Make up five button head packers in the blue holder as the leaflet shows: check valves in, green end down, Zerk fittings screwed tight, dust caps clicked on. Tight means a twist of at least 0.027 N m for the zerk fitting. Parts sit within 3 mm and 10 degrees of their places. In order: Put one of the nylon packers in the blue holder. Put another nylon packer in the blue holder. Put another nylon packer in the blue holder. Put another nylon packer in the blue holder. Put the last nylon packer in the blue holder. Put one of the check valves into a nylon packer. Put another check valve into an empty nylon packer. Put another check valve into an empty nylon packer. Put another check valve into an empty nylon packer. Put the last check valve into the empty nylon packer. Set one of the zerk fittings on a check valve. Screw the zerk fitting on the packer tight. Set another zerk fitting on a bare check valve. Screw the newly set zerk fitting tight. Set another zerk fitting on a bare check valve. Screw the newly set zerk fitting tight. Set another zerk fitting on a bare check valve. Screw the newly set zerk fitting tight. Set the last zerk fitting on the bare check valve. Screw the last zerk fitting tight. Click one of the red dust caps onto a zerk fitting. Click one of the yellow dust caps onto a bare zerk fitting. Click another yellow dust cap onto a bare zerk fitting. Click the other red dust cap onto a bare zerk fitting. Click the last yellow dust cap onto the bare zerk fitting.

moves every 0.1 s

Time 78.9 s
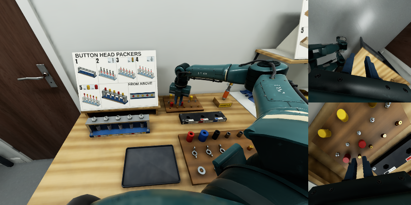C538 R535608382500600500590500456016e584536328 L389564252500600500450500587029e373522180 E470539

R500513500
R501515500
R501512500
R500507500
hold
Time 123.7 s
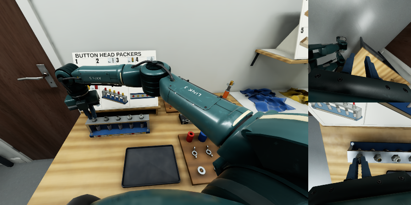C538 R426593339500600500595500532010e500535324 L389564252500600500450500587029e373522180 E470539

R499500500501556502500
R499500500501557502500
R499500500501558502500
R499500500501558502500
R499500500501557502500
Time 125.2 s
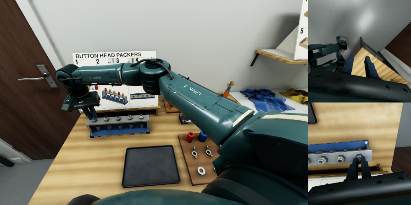C538 R426594339500600500401500489010e500533324 L389565252500600500450500587029e373522180 E470539

R500500501501558501500
R500500501501558501500
R500500501501557502500
R500500501501557502500
R500500501501557501500
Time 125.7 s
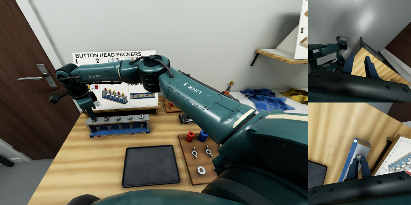C538 R426594339500600500444500583010e499531323 L389564252500600500450500587029e373522180 E470539

R500500501501554501500
R500500501501533501500
R500500501501512501514
R500500500501502500506
hold
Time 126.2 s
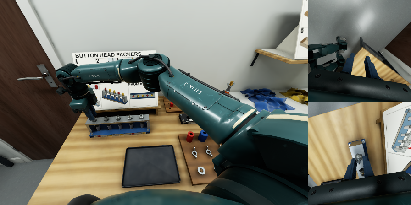C538 R426594340500600500493500600019e499530323 L389564252500600500450500587029e373522180 E470539

hold
R500500500500496500500
R500500500499475500500
R500500500499454499500
R500500500499445498500
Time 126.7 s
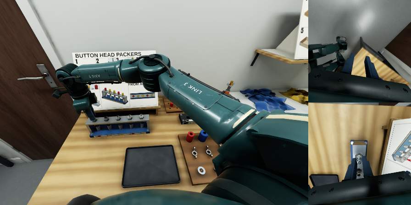C538 R426594339500600500459500591016e500530323 L389564252500600500450500587029e373522180 E470539

R499500500499442498500
R499501500499442499500
R500501500500443499500
R501500500500443498500
R500500499499442498500
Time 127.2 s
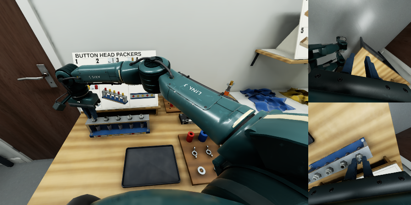C538 R426594340500600500400500506016e499532323 L389564252500600500450500587029e373522180 E470539

R500500500499442498500
R500500500499442499500
R500500500499443499500
R500500500499443499500
R500500500499443499500
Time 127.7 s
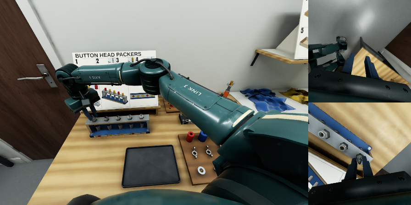C538 R426594339500600500449500414016e500533324 L389564252500600500450500587029e373522180 E470539

R500500500500442498500
R500500500500442498500
R499500499499443498500
R500500500499443498500
R500500500499443499500
